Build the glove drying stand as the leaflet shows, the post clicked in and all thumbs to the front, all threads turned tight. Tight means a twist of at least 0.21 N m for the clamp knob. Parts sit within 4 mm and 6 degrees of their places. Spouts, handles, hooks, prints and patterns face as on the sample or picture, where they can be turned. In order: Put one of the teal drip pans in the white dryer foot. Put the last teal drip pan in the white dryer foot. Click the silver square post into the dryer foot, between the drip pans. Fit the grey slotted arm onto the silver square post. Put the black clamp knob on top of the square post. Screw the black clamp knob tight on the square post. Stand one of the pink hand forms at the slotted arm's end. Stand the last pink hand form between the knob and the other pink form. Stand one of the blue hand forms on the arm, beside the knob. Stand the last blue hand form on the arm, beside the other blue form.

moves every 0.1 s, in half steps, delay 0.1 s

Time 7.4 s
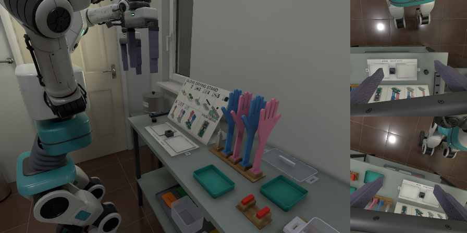C523 R475526408500600500437500578128e438490350 L449539474500600500438500578128e380486499

hold
R500496500 L500496500
R500482500e500482500 L500482500e500482500
R500466500e500464500 L500466500e500464500
R500454500e500456500 L500454500e500456500
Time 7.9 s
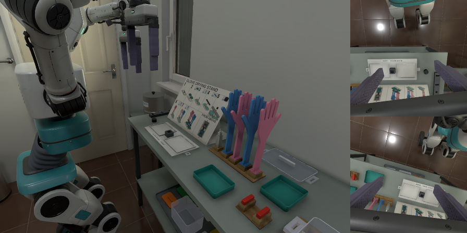C523 R475523408500600500437500578128e438488350 L449536474500600500438500578128e380485499

R500448500e499456504 L500448500e502458498
R500454500e498458502 L500452500e502460498
R500460500e500460500 L500460500e500460500
R500460500e500460500 L500462500e500460500
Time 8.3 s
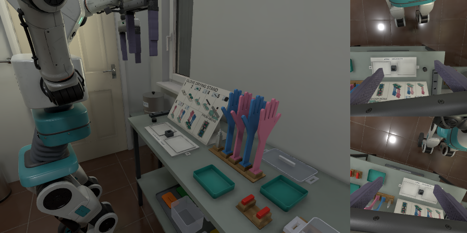C523 R475512408500600500437500578128e438476351 L449525474500600500438500578128e380473499

R500462500e500460500 L500462500e500460500
R500466500e502462498 L500466500e500460502
R500476500e501466494 L500476500e499462504
R500490500 L500490500
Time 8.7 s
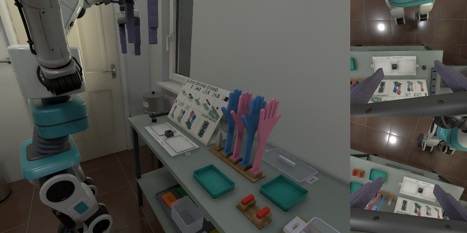C523 R475505408500600500437500578128e438470350 L449518474500600500438500578128e380467499

hold
hold
hold
hold
L492500508500488500500
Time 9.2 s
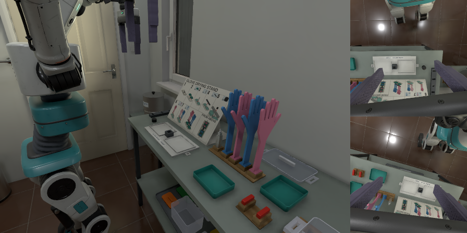C523 R475504408500600500437500578128e438467350 L449517474500600500438500578128e380464499

L484502520500474500500
L471504537500458500500
L461508547500446500500
L455510557500438500500e448484542
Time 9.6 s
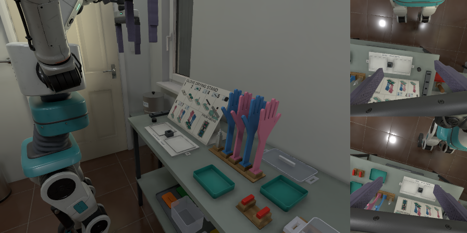C523 R475504408500600500437500578128e438467350 L446518478500600500424500565128e376462502

L452512562500434500500e449494556
L450514562500432500500e450502560
L450516562500432500500e453510564
R500498500 L452516562500432502500e453512557
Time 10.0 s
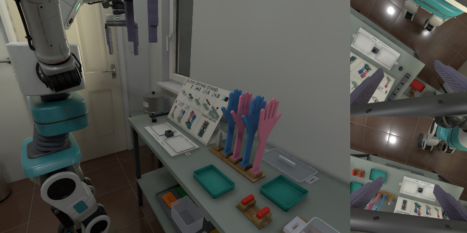C523 R475504408500600500437500578128e438467350 L436521491501600500402501521128e364460514

L452516562500432502500e454514553
L454516559500432500500e452516552
L454518559500432500500e453518545
L456518559500432502500e456522542
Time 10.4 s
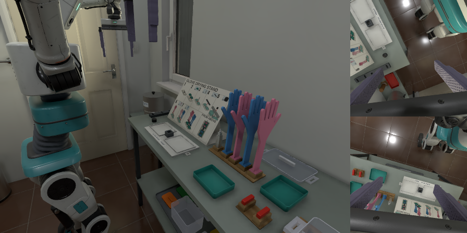C523 R475504408500600500437500578128e438467350 L424525506501600500407501463128e350465529

L457518557500432502500e459526544
L463518553500436502500e462528539
L469516546500442500500e469528536
L479512533500456500500e479520525
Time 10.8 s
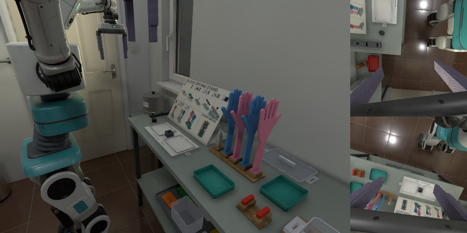C523 R474504408500600500437500578128e438467350 L415529518500600500436500423128e341471538

L488506521500472502500
L494502511500486502500
hold
L500500500
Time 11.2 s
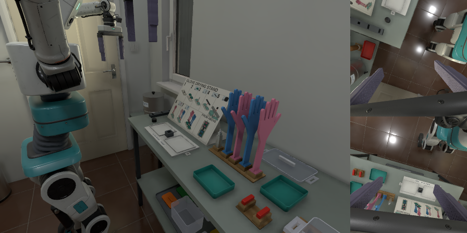C523 R475504408500600500437500578128e438467350 L412530523500600499452499412128e340472539

hold
hold
B500500495
B500500487
B500500477
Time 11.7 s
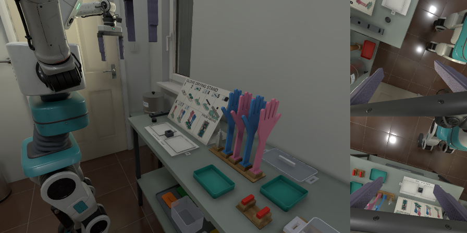C523 R474504408500600500438500578128e438467350 L413530522500600500451500413128e340472539

R500500498 B500500468
L502500500 B500500459
R500500498 B500500451
B500500444
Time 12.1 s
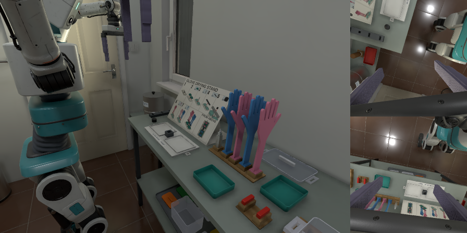C523 R472504397500600500445500584128e430467343 L421530518500600500443500418128e351472541

L502500498 B500500438
B500500433
R500500498 B500500428
B500500424
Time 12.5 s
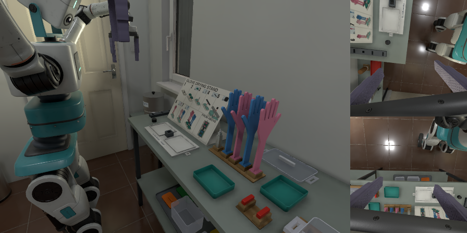C523 R464504378500600500462500593128e412467333 L437531506500600500429500430128e372472542

B500500421
B500500420
B500500421
B500500422
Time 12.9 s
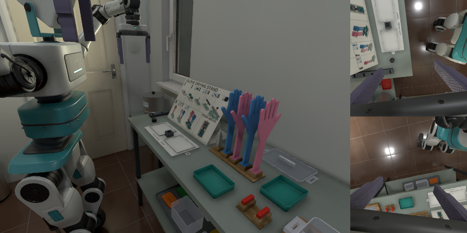C523 R446504354500600501488500599128e381467323 L454530484499600500413499451128e405472535

B500500424
B500500426
B500500431
B500500436
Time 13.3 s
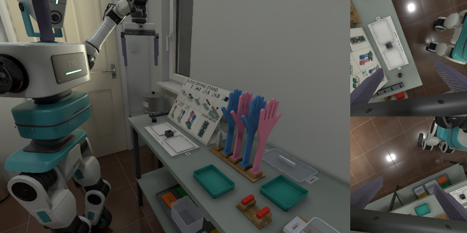C523 R426504338500600500512499599128e356467323 L464530462499600500404499473128e428472524

B500500443
B500500450
L500500502 B500500458
R502500502 B500500466
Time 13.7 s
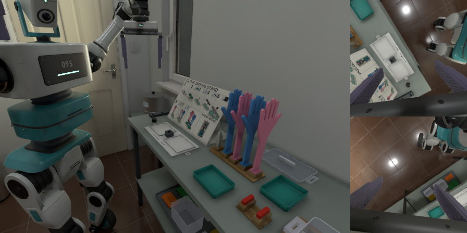C523 R411504330501600500527499596128e343467325 L468530447499600500401500488128e439472515

B500500474
B500500484
L500500502 B501500493
B507500499
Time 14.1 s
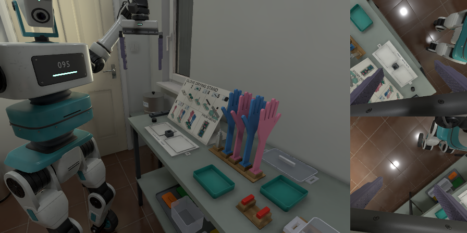C523 R403504327501600500535500594128e334467328 L469530439500600500400500496128e446472509

R502500502 B520500501
B534500501
L507504496500498500500 B547500500
B555500500
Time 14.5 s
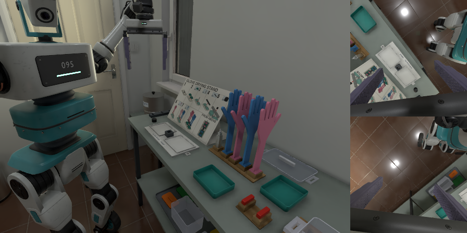C523 R410504324501600500535500594128e342467325 L476530436500600500400500496128e453472507

L502500500 B558500500
B556500500
B550500500
B540500500
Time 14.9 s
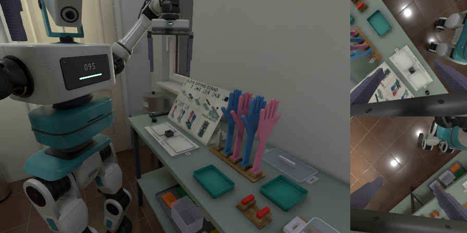C523 R437504314500600500535500594128e370467315 L503531426500600500400500495128e481472496

B527500500
B512500500
B501500504
B498500511
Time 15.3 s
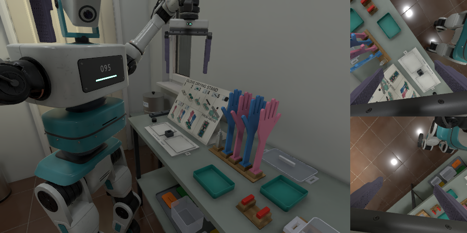C523 R447504311500600500535500594128e378467312 L512531423500600500400500495128e488472494

B499500520
L502502502 B500500529
B500500538
R500500502 B501500546
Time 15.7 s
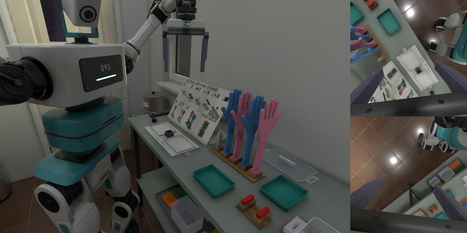C523 R453504314500600500528500596128e386467310 L511531430500600500401500488128e480472501

B501500554
B500500560
R502500500 B500500566
B500500570
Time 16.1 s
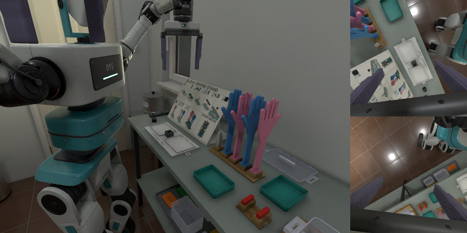C523 R470504323500600500511500599128e406467307 L506531448500600500404500471128e464472512

B500500574
L500500502 B500500577
R500500502 B500500579
B500500580
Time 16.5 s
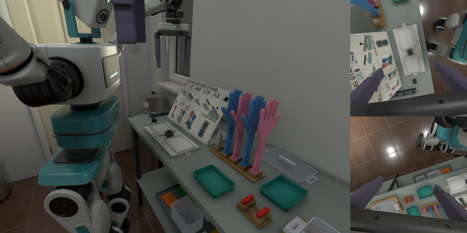C523 R489504339500600500488500599128e431467310 L496531469500600500413500450128e439472523

B500500580
B500500578
B500500575
B500500572
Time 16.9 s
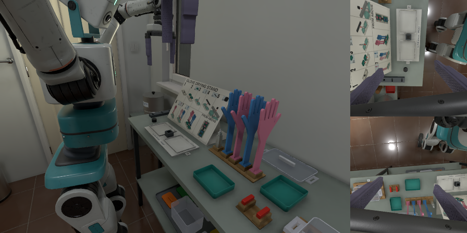C523 R504504358500600500467500594128e450467315 L483531487500600500426500433128e419472526

B500500568
R500500498 B500500562
B500500555
B500500548
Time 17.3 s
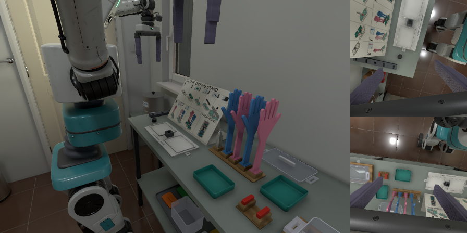C523 R513504379500600500448500585128e470467326 L466531501500600500442500419128e395472526

B500500541
L502500498 B500500533
B500500524
R500500498 B500500515
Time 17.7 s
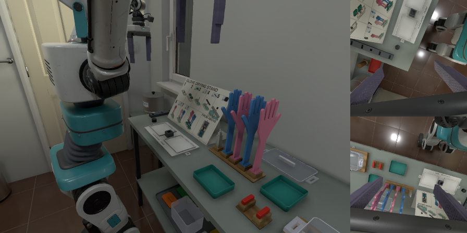C523 R517504393500600500437500578128e481467335 L454531507500600500453500412128e381472523

L502500500
R500500498
hold
hold
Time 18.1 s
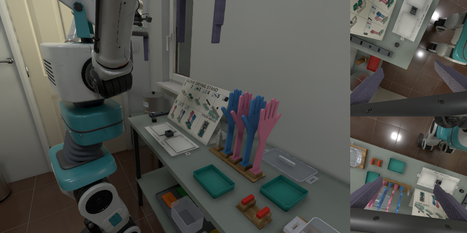C523 R517504396500600500435500576128e483467336 L452531508500600500455500411128e379472522

R500500500
hold
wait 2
R505500497502506500500
R516500490506514499500
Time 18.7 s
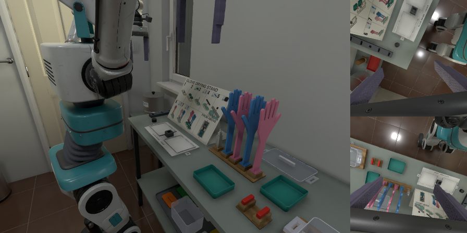C523 R518504395500600501436500576128e483467336 L452531508500600500455500411128e379472522

R527500482510524500500
R537500471513534501500
R547502463515544501500
R556508457519552502500
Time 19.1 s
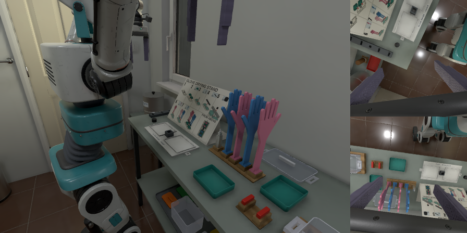C523 R524504391501600509453493588128e483470332 L452531508500600500455500411128e379472522

R562514447521560503500
R569524440522566507500e510550455
R576534434523572511500e517558455
R581548431524576517500e518562459
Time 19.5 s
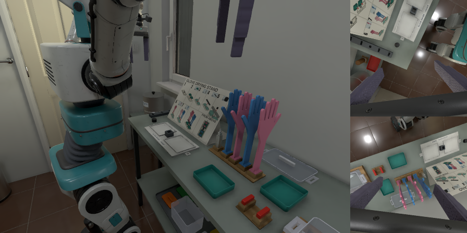C523 R541509377504596527507473596128e486482321 L452530508500600500455500411128e379472522

R581564429523580521500e518568461
R579582431520582526500e523574466
R578596438518584533500e529576475
R576612446516582535500e535578482
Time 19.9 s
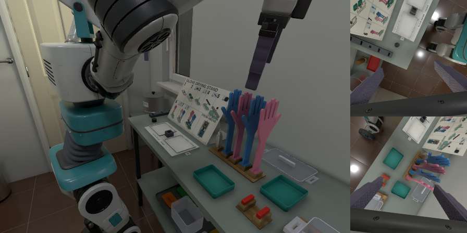C523 R556524363505592539560466572128e489494315 L452531508500600500455500411128e379472522

R571626458513580538500e537578490
R564634474507578541500e539576500
R559638487501574543500e545574510
R551638501497568542500e549568520
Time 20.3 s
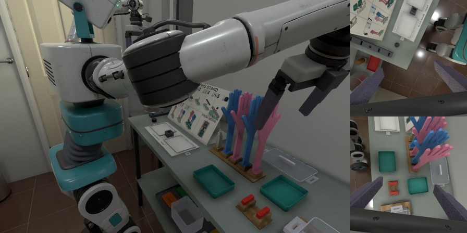C523 R573555356501589545599491514128e501516314 L452530508500600500455500411128e379472522

R546634514490564539500e549558528
R540626524485560536500e553550535
R535614529483556533500e548546543
R533602530479552525500e547536545 Le500500500
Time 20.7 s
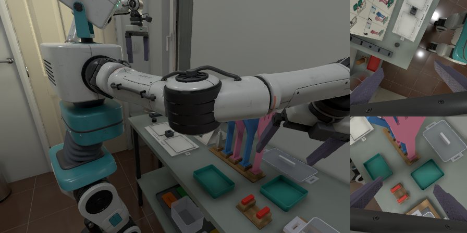C523 R581580359495592539595516473128e509525319 L452530508500600500455500411128e379472522

R533588530476548520500e543526546
R533570530474544514500e541518548
R530558526474540510500e539508549
R531542522474536504500e535500546
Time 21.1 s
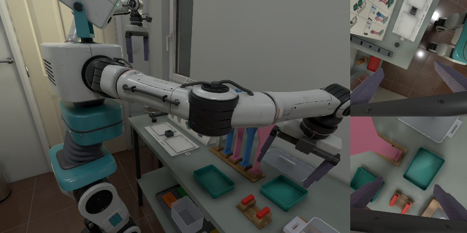C523 R588599366492597524576521439128e519532330 L452531508500600500455500411128e379472522

R533530517475532499500e528500543
R530520514479528497500e525498538
R527512510483522496500e517494531
R525506509485518495500
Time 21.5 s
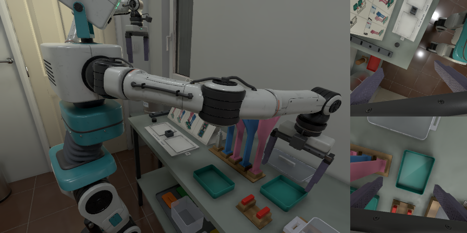C523 R595605370496600508560509420128e526532340 L452531508500600500455500411128e379472522

R520502506489514494500
R515500503491510496500
R508500500495506497500
hold
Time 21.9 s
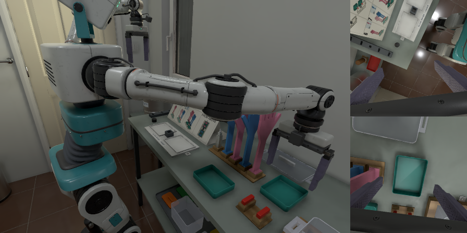C523 R599605371499600500552500414128e529532345 L452530508500600500455500411128e379472522

R500500500
hold
hold
R500514500
R500528500
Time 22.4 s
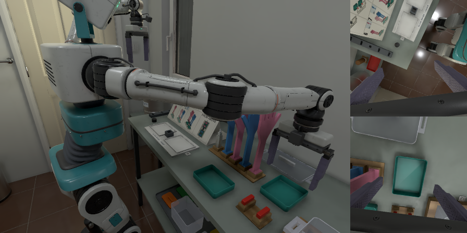C523 R599605371500600500551500414128e529531345 L452531508500600500455500411128e379472522

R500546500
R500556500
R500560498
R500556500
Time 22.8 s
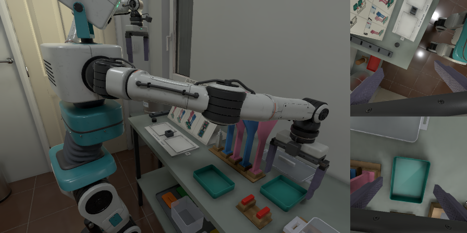C523 R599617371500600500551500414128e529536347 L452531508500600500455500411128e379472522

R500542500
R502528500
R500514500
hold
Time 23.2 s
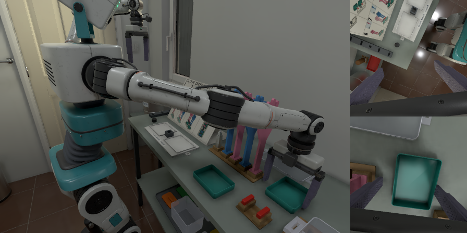C523 R599624371500600500551500414128e530539349 L452531508500600500455500411128e379472522

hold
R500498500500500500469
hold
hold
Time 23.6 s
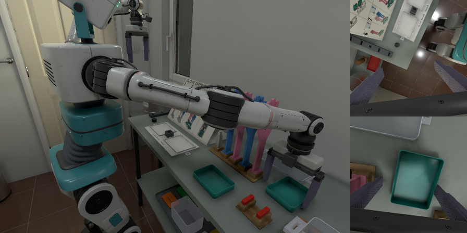C523 R599624371500600500552500414128e529538349 L452531508500600500455500411128e379472522

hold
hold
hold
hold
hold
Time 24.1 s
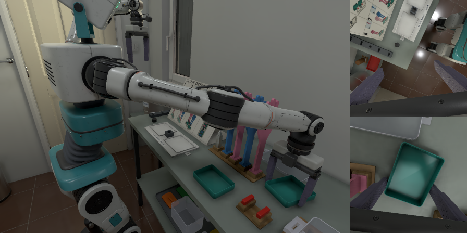C523 R599624371500600500552500414107e529538349 L452531508500600500455500411128e379472522

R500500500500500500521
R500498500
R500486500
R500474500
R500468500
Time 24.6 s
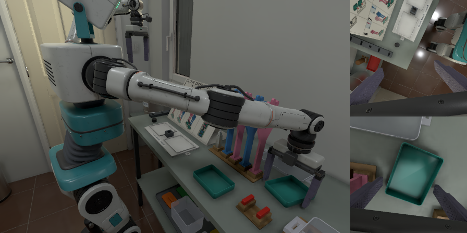C523 R599622371500600500551500414128e529538349 L452531508500600500455500411128e379472522

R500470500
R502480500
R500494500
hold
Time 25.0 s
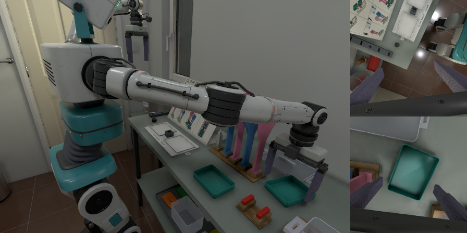C523 R599617371500600500551500414128e529536347 L452531508500600500455500411128e379472522

hold
R502500502501504496500
R505500503504508491500
R509502502507514486500
R511502502508518482500
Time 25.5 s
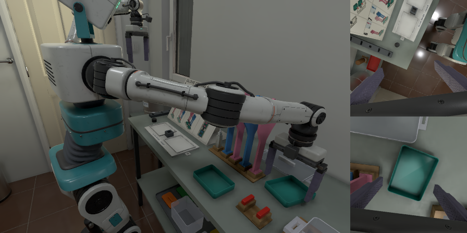C523 R600617371503600501549500413128e528535345 L452531508500600500455500411128e379472522

R513500503508518482500
R513502505508518482500
R513510505508516482500
R513520503507514486500
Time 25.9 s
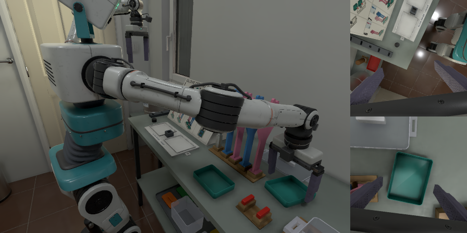C523 R603618372519598506535499406128e523535336 L452531508500600500455500411128e379472522

R511528504505508493500
R509530502e507502511
R504518501
R502504502
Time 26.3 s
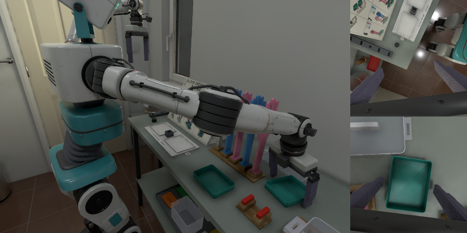C523 R605623373524597508530500405128e524535337 L452530508500600500455500411128e379472522

hold
R500500500500500500469
hold
hold
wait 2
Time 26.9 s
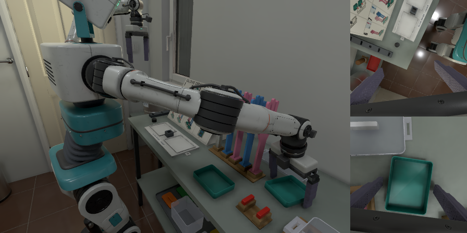C523 R605623373524597508530500405125e524535337 L452531508500600500455500411128e379472522

hold
hold
hold
R500482498500500500496
R495464495500498500500
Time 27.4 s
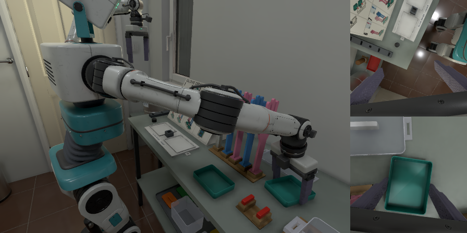C523 R605623373524597508530500405100e524535337 L452531508500600500455500411128e379472522

R478448484500492500500
R457442471500486500500
R430440462500474500500
R408442463500464502500
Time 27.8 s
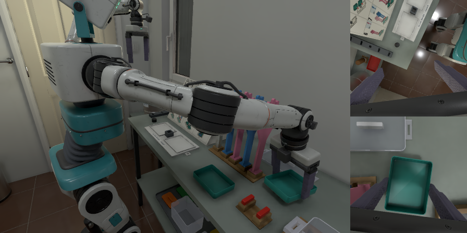C523 R600613369525597509536500407099e519532329 L452531508500600500455500411128e379472522

R393450479500458502500
R389458498500454502500
R388466521500450502500
R390472539501448504500e448498467
